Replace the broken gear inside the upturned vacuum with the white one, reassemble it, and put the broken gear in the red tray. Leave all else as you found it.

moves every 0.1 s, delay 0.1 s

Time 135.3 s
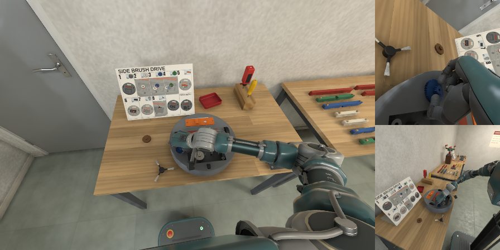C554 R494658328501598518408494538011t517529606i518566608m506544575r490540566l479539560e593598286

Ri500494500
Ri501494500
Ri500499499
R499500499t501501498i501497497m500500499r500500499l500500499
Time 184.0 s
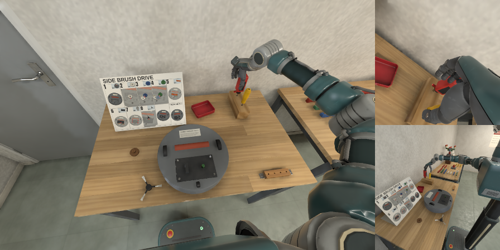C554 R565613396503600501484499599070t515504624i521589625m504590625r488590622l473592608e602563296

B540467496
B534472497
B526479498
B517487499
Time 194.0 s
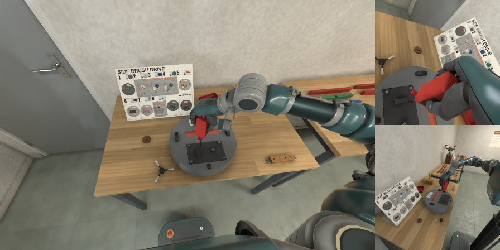C554 R515608324500600500413500550036t515521624i521572626m504573626r488570622l472568610e613561283

R477507465499489500500e492503510
R484509476499494500500
R491509487500498500500
R496505494
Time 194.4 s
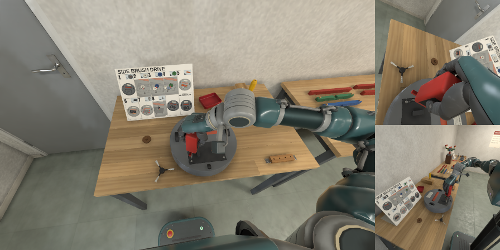C554 R507611311500600499407501538036t515521624i521572626m504573626r488570622l472568610e610563287

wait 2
R499499499
hold
R499500500
R500500500
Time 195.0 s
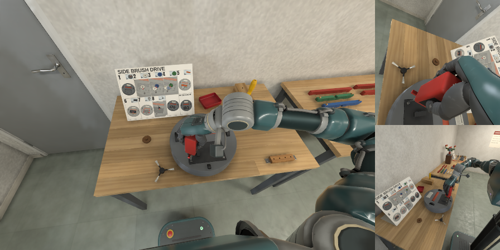C554 R506612311500600499407500538036t515521624i521572626m504573626r488570622l472568610e609564287

hold
hold
hold
R499500499
R500502499
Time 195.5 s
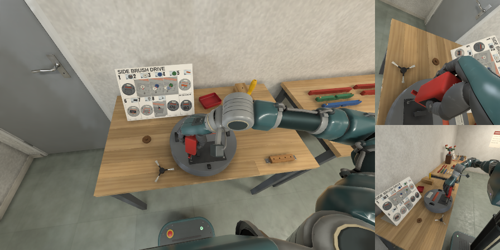C554 R506613311500600499407500538036t515521624i521572626m504573626r488570622l472568610e609564287

R500503499
R499503499
R499503499
R499503498
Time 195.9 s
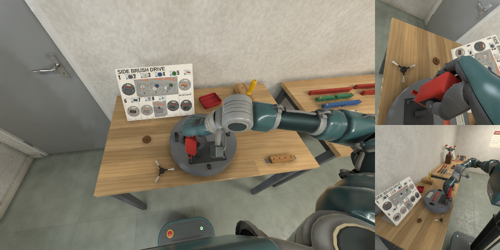C554 R506614311500600500407500538036t515521624i521572626m504573626r488570622l472568610e609565287

hold
Rt502528491i500482495m501492497
hold
hold
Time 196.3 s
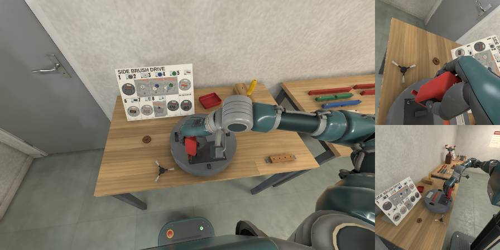C554 R506615311500600500407500538036t515521624i521572626m504573625r488570622l472568610e609565287

hold
R499497499500500500500
R499493499
hold
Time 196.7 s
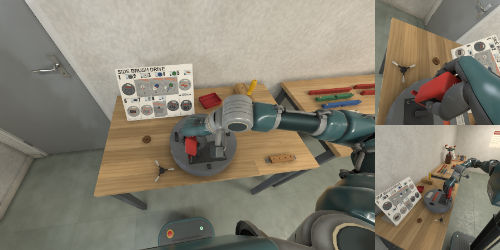C554 R507614311500600500407500538036t515521624i521572626m504572625r488569621l472568610e610565287

hold
hold
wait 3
R500501499
R500503499
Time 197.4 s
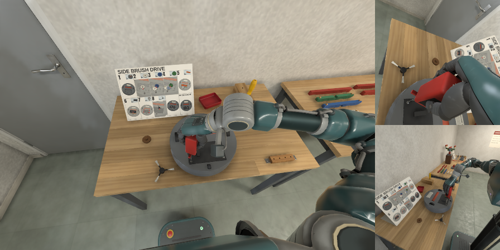C554 R507613311500600500407500538036t515521624i521572626m504572625r488569621l472568610e610565287

R499503498
R499503498
R499503498
hold
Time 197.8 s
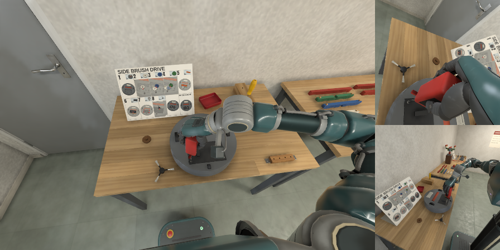C554 R507615311500600500407500538036t515521624i521572626m504572625r488569621l472568610e610565286

hold
hold
hold
R499503499t505541484i499476492m500489497r500495499
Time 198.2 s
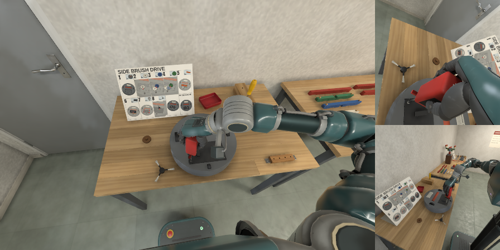C554 R507615311500600500407500538036t515521624i521572626m504572625r488569621l472568610e610565286

R499504499t506547479i499473490m500487496r500494499
R499505499t506549478i499471490m500485496l500499500
R500506499r501494498
Rr501494498
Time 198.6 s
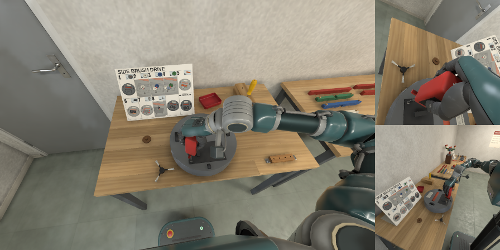C554 R506615311500600500407500538035t516522624i522572625m504572625r487569621l472568610e610566287

hold
hold
hold
R500506498
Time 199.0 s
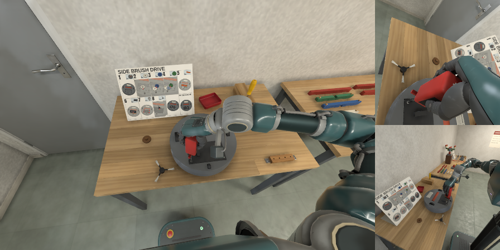C554 R507615312500600500407500537035t516522624i522572625m504572625r488568621l472567610e610566287

hold
hold
hold
hold
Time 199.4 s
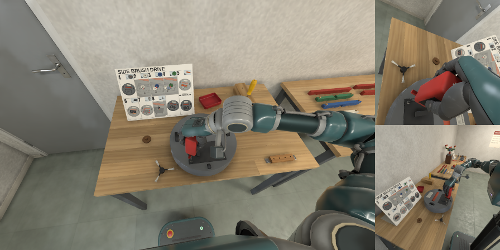C554 R507615312500600500407500537035t516522624i522572625m504572625r488568621l472567610e610566287

R500506499
hold
hold
R499506498
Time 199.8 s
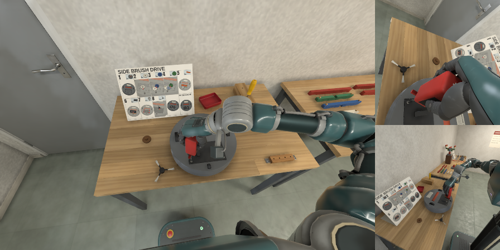C554 R507615312500600500407500538035t516522624i522572625m504572625r488568621l472567610e610566287

hold
hold
R500506499
hold
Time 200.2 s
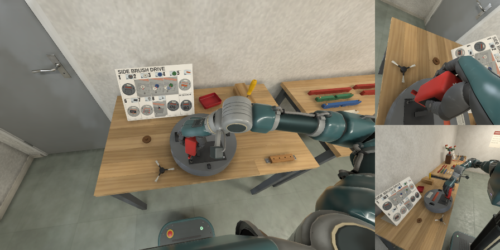C554 R506615312500600500407500538035t516522624i522572625m504572625r488568621l472567610e609566287

hold
R500506498
hold
hold
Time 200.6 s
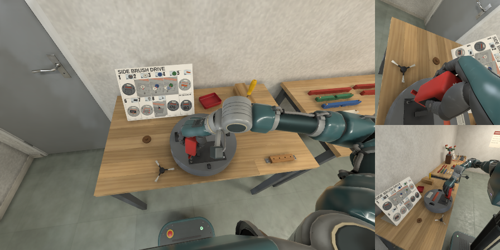C554 R506616312500600500407500538035t516522624i522572625m504572625r488568621l472567610e609566287

hold
R500506499
hold
hold
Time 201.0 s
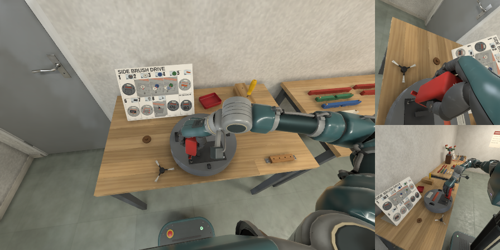C554 R506616311500600500407500537035t513521624i523571625m504572625r488570621l472567610e609566287

Rt511549478r501493498
Rt516549477m499482494
Rt521549477m498481494
R500506501t525549477i496477491
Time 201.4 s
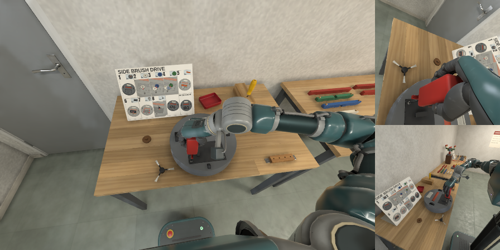C554 R506616311499600500407499536033t501522623i524567625m506575626r488570621l472567610e610566287

Rt528550476
hold
R501506501
hold
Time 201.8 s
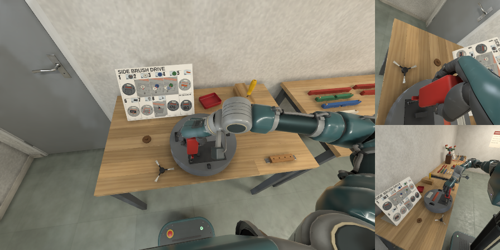C554 R506616311499600500406499535034t500522623i522567625m506574626r487570621l472567610e610566287

hold
R501503500500495499500t529545481i498480493m498484495r501494499
R502500500500487499500t529541484i498482494m497485496r501495499
R502499500500484499500t528538486i498483495
R501500499500483500500t525536487i498483495m498486496r501496499
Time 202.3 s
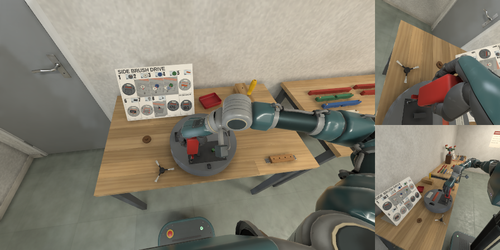C554 R507616311500600500403500524035t505521623i522569625m505575626r487569621l472567610e610565287

R500500498500483500500t521534488m499487496
R500499498500483500500t518532489r501499500
R500499498500483500500t515531490m500489497
R500499499501483500500t512530490
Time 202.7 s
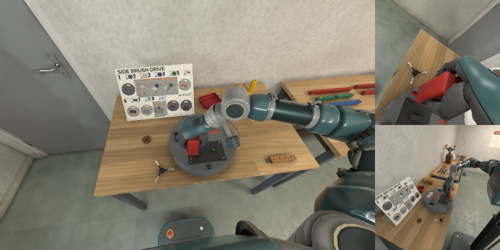C554 R507616311500600499400500496036t517521624i521572626m503573625r487564620l472567610e608565288

R500498499501482500500t510529491r500502501
R499497499500483500500t506527491
R499497499500490499500t502526492r500504502
R499497499t499525493m500492498r500507502
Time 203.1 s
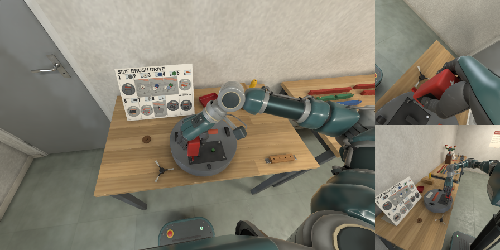C554 R508616311499600499405499470034t526523624i520574626m503571625r488560620l472567610e605567292

Rt497525493
Rt496525493r500508502
R499498499t496526492i500477494r500507502
R499494499t497528491m501491497r500505502
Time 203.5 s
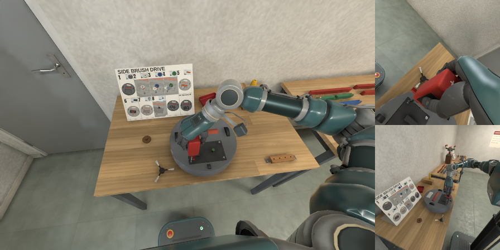C554 R508615311500600499406499467035t524523624i520574626m503572626r487561620l472567610e605567292

R499490499
R504491500500503500500
R511495501500508500500t498528491r501503501
R520498501500513500500
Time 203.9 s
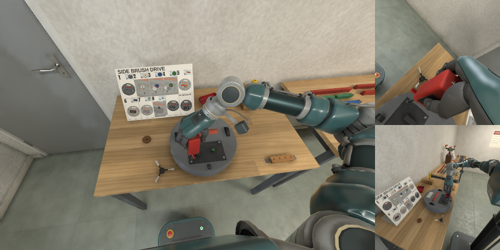C554 R508612311500600499405500469035t521523625i521574626m503573626r487563622l472567610e605565292

R526498501500516499500
R528497502500518499500t498528491m500489496
R528497503500518500500
R528497503500518500500
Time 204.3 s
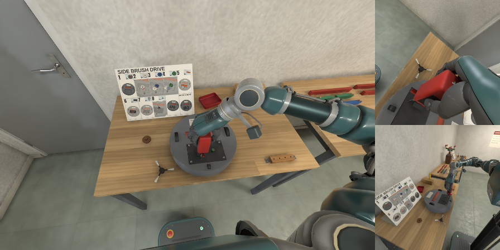C554 R519612312500600499400500491036t519523625i521574626m503573626r487564622l472567610e614562281

R528497503500518499500
R528497502500518499500t498528491r501501500
R528498502500518499500
R527499503500516500500
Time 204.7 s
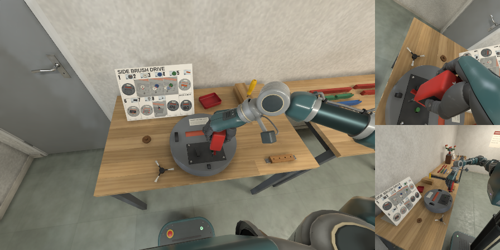C554 R531611314501600499402501517036t517523625i521574626m503574626r487565622l472567610e621557266

R525500502500514500500r502499499
R519502501500509499500
R512503500i499479494r502497499
R505502500
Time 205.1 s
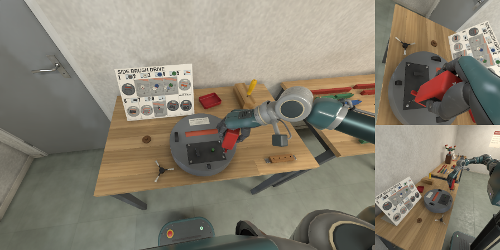C554 R542612315501600499407501537036t515522625i521573626m503573626r487565621l472567610e624553255

R501500500500500500500
R499499499
hold
hold
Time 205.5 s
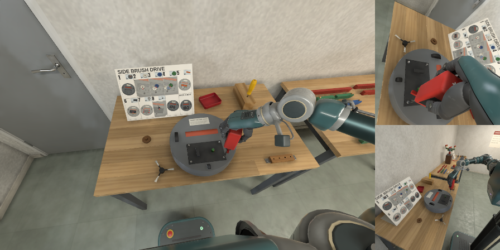C554 R544613316501600498407501537036t515522625i521572626m503573626r487565621l472567610e625553254

hold
hold
R498498498
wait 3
R498500500
R498502500
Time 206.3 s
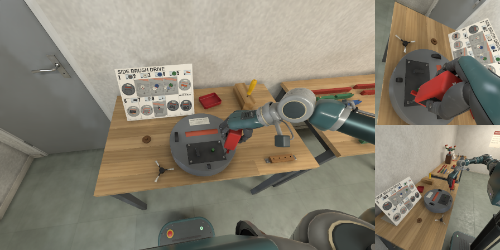C554 R544612315501600498407501537036t515522625i521572626m503573626r487565621l472567610e625553254

R498503500
R499503499
R499503499
R499503499
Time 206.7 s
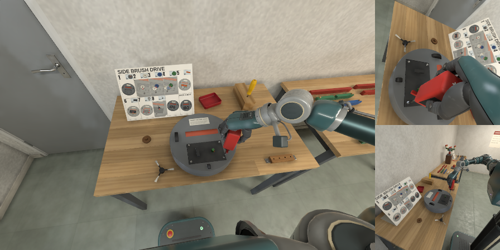C554 R543614316501600498407501537036t515522625i521572626m503573626r487565621l472567610e624553255

hold
hold
R499502498t502541483i499473490m501485495r502497499
R499503498t503547478i499469488m501483494r502496499
R500505498t504549477i499468488m501482494l500498500
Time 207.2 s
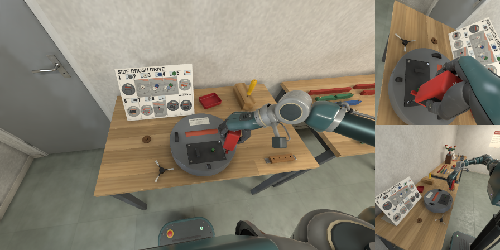C554 R543615316501600499407501537036t515522624i521572626m503573625r487565621l472567610e625553255

hold
R500505498
R499506499
hold
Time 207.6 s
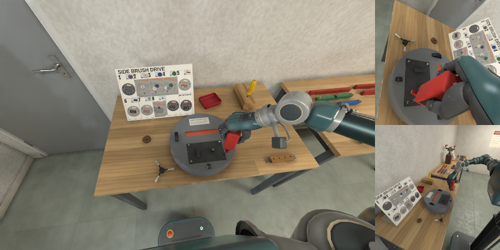C554 R544615316501600499407501537035t515522624i519572625m503573625r487565621l472565610e625553255

R499506498
hold
hold
hold
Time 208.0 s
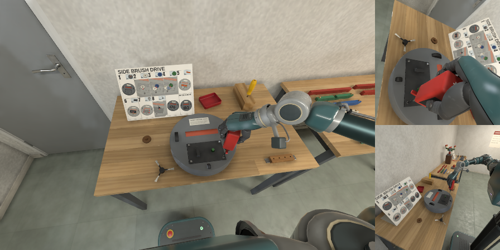C554 R543615316501600499407501537035t515522624i519572625m503573625r487565621l472565610e625553255

hold
hold
R500506498
hold
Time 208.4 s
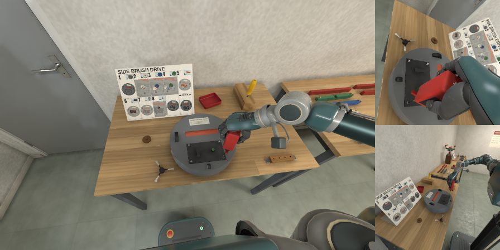C554 R543615316501600499407501537035t515522624i519572625m503573625r487565621l472565610e625553255

hold
R499506499
hold
hold
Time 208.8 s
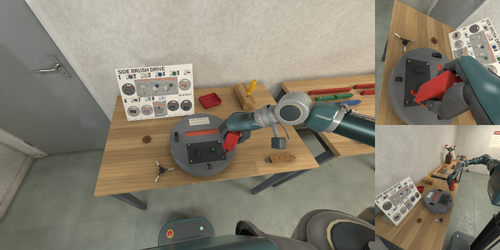C554 R543616316501600499407501537035t515522624i519572625m503573625r487565621l472565610e625553255

hold
R499506498
hold
hold
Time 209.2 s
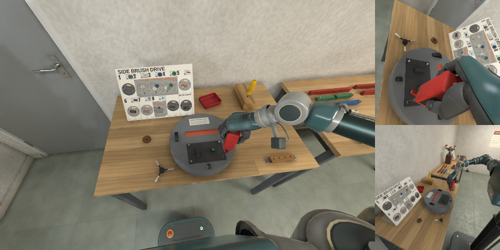C554 R543616316501600499407501537035t515522624i519572625m503573625r487565621l472565610e625553255

hold
R500506499
hold
R499506498
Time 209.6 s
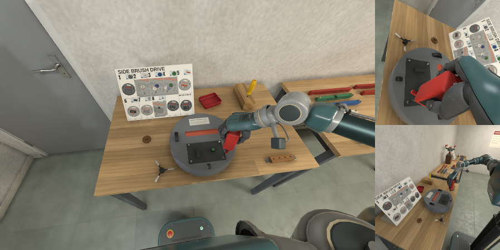C554 R544616316501600499407501537035t515522624i519572625m503573625r487565621l472565610e625553255

R499506498
hold
hold
Rt515550477i500474490r502493498
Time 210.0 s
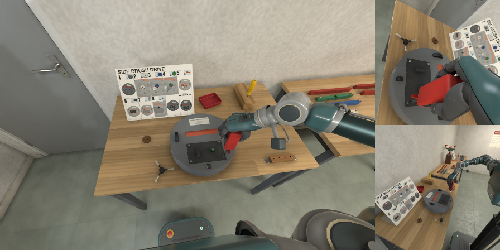C554 R543616316501600499407501536034t501520623i520567624m504573625r487568622l472565610e625554256

Rt523552477i500478492
R500505500t527552477i500479492
R500506500
Rt529552476r501492498
Rt530553475
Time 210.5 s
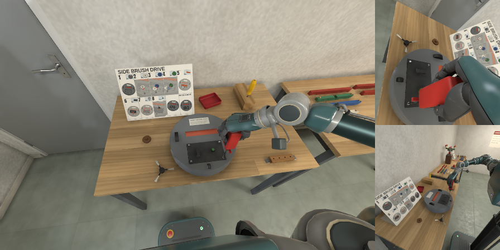C554 R543616316500600499406500535033t499520622i521565624m505573625r487569622l472565610e625554256

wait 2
R501503499499495499500t530548480i499481493m498484495r501494498
R501500499499487499500t530544484i499484495m498485496
R500499498500484499500t529541485i498484495m498486496r500495499
R500500497500483500500t526539487i498484495r500496499
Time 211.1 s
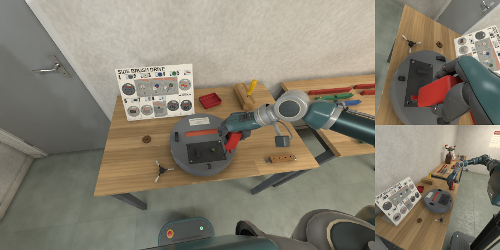C554 R544616316501600498403501524035t504520624i522567625m505573625r487568621l472565610e624554257

R499500497500483500500t522537488m499487497
R499500497500483500500t519535489i499483495m499488497r501498500
R499500497500483500500t516534489m500489497
R500499498500482500500t513532490
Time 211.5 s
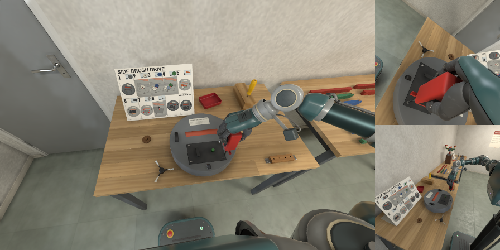C554 R544616316501600499400501496036t516520625i521571626m503572626r487564621l472565610e622557262

R500498498500482500500t511531490
R499497499501483500500
R499497499501490499500t504528491i499478494m500491497r500502501
R499497499500497499500t500528492m500493498
